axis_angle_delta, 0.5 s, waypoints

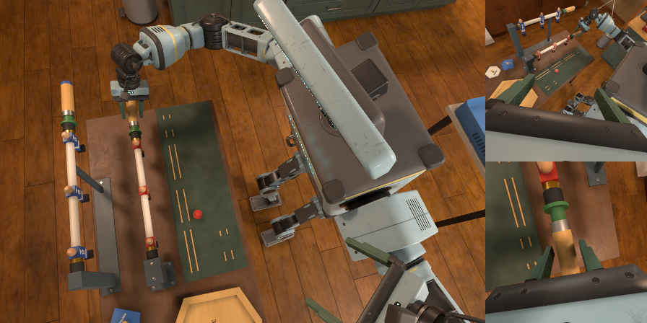R 564 -358 135, 21 32 -92, 98 -7 20, 46. L 253 291 557, 37 -65 -66, -83 -55 8, 110. Base. Camera 445 239 1075, -19 -32 -93, -95 31 9

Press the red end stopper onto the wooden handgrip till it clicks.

right position: -1.0 0.1 3.2; rotation: 0.93 0.03 -0.37 1.2; gripper: 3.4
left position: 0.0 0.0 0.0
base: 0.0 0.0 0.0
